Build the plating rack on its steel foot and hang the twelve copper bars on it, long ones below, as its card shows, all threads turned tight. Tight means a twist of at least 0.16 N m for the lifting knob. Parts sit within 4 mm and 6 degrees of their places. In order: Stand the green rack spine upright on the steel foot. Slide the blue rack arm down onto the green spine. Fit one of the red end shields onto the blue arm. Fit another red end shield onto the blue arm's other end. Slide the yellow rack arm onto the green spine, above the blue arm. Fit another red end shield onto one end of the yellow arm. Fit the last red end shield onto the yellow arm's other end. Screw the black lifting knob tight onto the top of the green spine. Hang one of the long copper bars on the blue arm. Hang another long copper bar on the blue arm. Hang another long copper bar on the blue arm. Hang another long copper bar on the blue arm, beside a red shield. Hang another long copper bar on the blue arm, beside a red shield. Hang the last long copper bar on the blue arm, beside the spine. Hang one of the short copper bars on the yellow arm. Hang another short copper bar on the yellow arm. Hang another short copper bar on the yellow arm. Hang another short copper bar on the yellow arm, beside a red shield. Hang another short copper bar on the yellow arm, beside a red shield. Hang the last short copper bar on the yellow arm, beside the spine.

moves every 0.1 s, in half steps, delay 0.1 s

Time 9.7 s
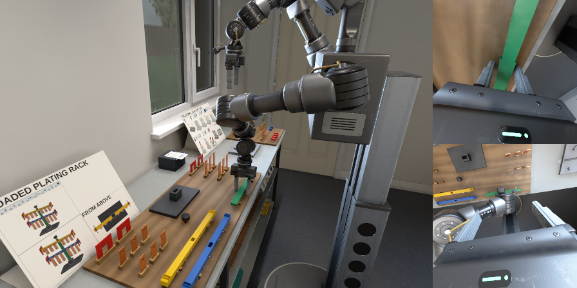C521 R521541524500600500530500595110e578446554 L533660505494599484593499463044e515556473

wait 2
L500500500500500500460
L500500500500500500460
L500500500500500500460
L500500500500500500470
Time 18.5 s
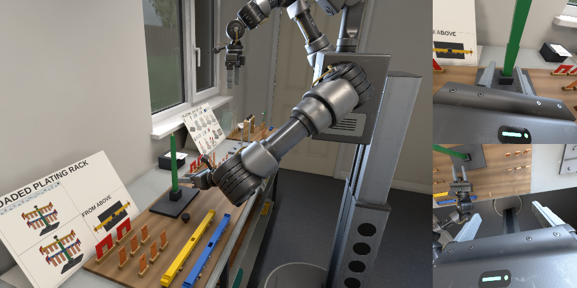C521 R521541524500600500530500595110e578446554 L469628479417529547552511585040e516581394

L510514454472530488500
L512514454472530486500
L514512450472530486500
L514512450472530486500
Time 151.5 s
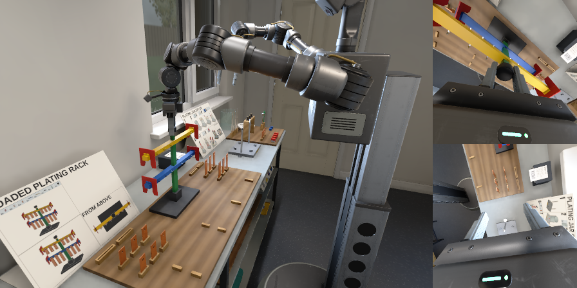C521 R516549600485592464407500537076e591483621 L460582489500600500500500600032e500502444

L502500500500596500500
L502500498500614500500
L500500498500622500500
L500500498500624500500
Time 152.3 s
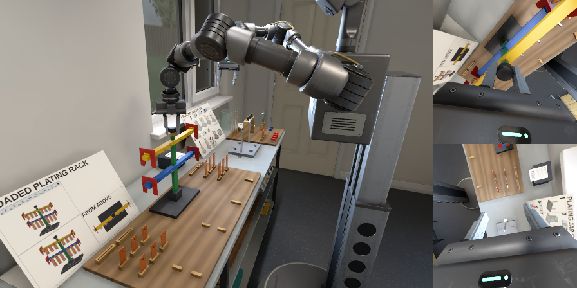C521 R516549600485592464407499537076e591483621 L460582489500600500600500508032e502496445

L502500500500624500500
L502500500500622500500e498504500
L502500500500624500500e498506500
L500500498500612500500
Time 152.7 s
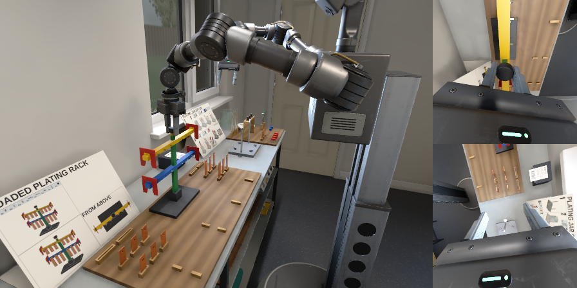C521 R516549600485592464407499537076e591483621 L460583489500600500574500432032e502495445

L500500498500590500500e500498502
L502500500500558500500
L502500500500528500500
hold
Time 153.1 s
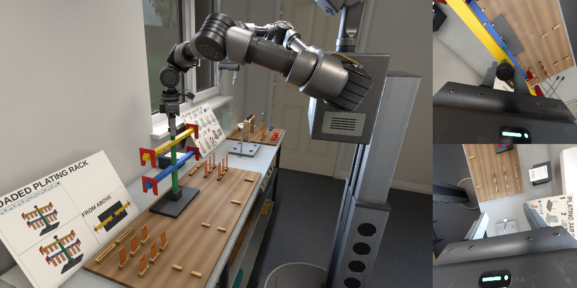C521 R516549600485592464407500537076e591483621 L460583489500600500528500404032e502496445

hold
hold
L500500500500518500500e498508500
L500500500500536500500
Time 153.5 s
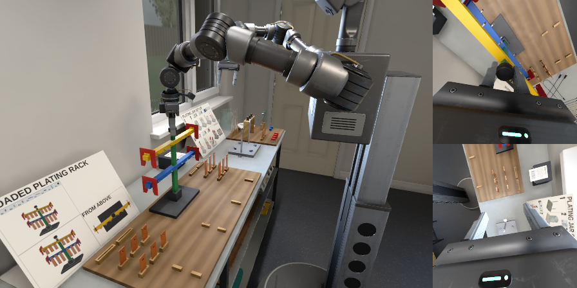C521 R516549600485592464407500537076e591483621 L460583489500600500526500403032e502495445

L500500498500546500500
L500500500500544500500e500498502
L500500500500530500500
hold
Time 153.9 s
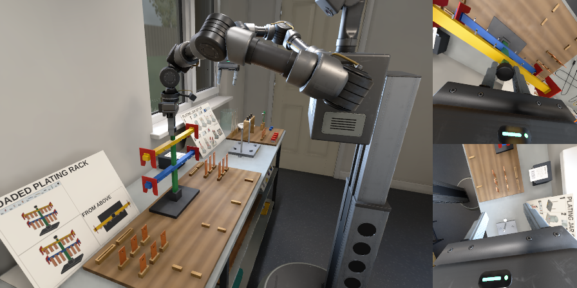C521 R516549600485592464407500537076e591483621 L459583489500600500499500400032e502496445

hold
hold
L498500500500500498500
L494498502498498496500
hold
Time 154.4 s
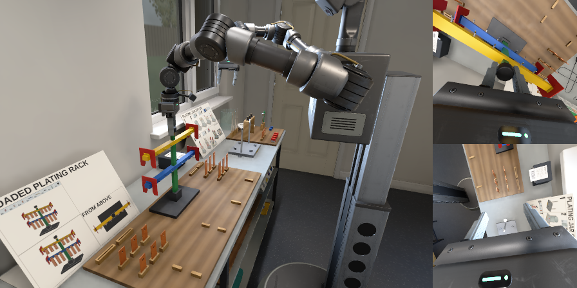C521 R516549600485592464407500537076e591483621 L459583489500600500496500400032e502496445

L498498500500498500500
L504500498
L506500496500500504500
L506500496
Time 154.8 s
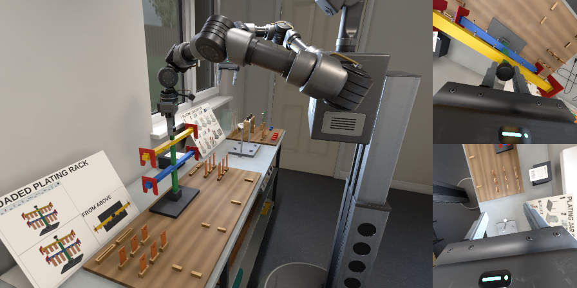C521 R516549600485592464407500537076e591483621 L459583489501600500498500400032e502496447

hold
L500500500500500500500
L500500500
hold
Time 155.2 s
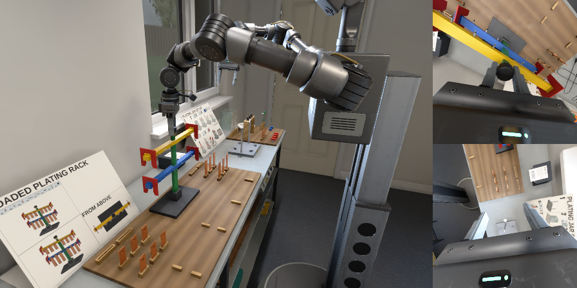C521 R516549600485592464407500537076e591483621 L460583489500600500498500400032e502496445

L502500500500500500512
hold
hold
L500500500
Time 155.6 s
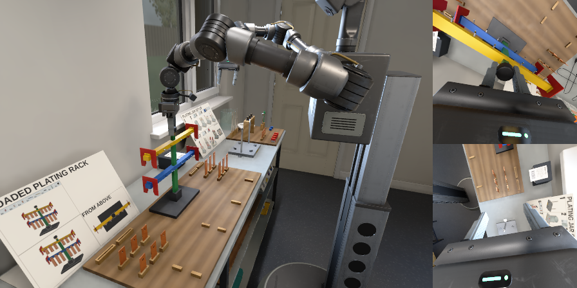C521 R516549600485592464407500537076e591483621 L460583489500600500498500400039e502496445

hold
hold
L500500498500494500500
L500500498500474500500
L500498498500448500500
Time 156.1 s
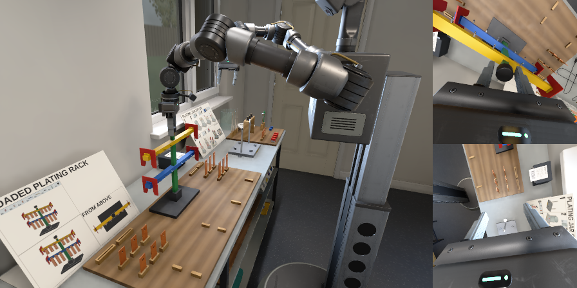C521 R516549600485592464407500537076e591483621 L460583489500600500499500400044e502496445

L500498500500418500500
L500500500500396500500
L502502500500388500500e494516498
L500500498500386500500e500500498
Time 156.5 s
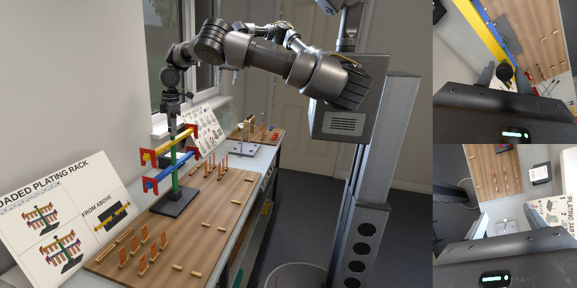C521 R516549600485592464407499537076e591483621 L460582489500600500547500412044e501499444

L500500498500384500500
L500498500500390500500e500500502
L502500500500410500500
L502500500500436498500e502496504
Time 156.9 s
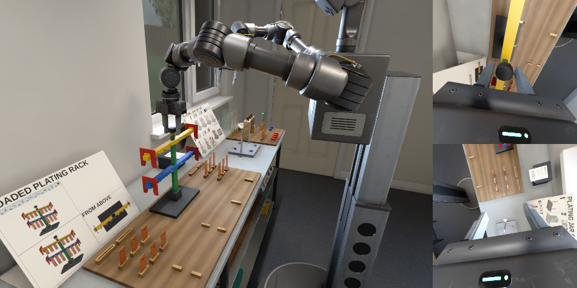C521 R516549600485592464407499537076e591483621 L459583489500600500595500468044e500500444

L500502500500466498500
L500498500
hold
hold
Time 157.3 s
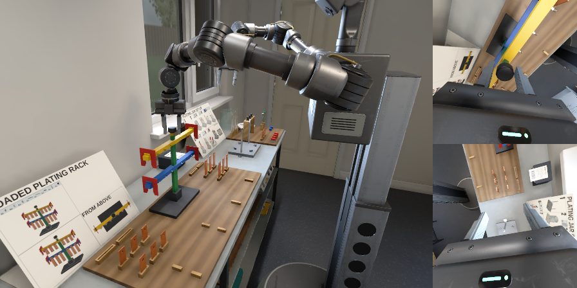C521 R516549600485592464407500537076e591483621 L460583489500600500600500497044e501500444

L500482500
L500464498500498502500
L504452490504488508500e504460464
L508456480510478512500e499456430
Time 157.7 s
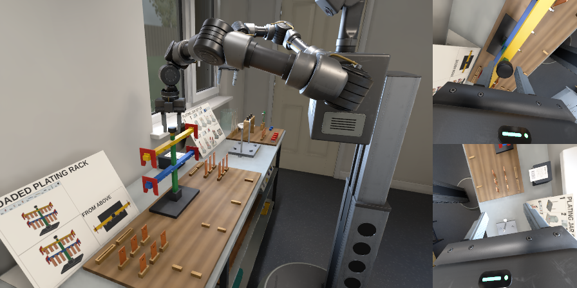C521 R516549600485592464407500537076e591483621 L460579489500600500600500498044e501498444

L512474472514470516500e495470406
L512492468516466518500
L514508468516464518500
L514516470518464518500
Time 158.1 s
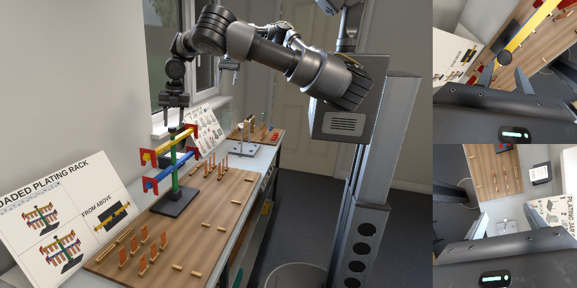C521 R516549600485592464407499537076e591483621 L462574484489599507598510516044e501492428

L518526470518464518500
L520532468518464520500
L522542468518466520500
L526552464518466518500
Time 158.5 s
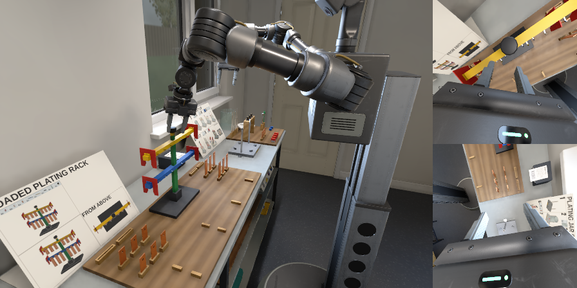C521 R516549600485592464407500537076e591483621 L465578479474595514589519541044e499496412

L528564464520466518500
L530576464520466520500
L534592464520468520500
L538600466520472520500
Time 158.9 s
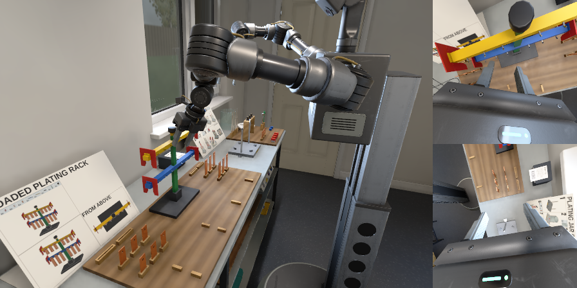C521 R516549600485592464407500537076e591483621 L470590471458589518574523563044e498506403

L538604468518474518500
L536604468516478518500
L530590474514482516500e500588496
L526574478512486512500e506574492
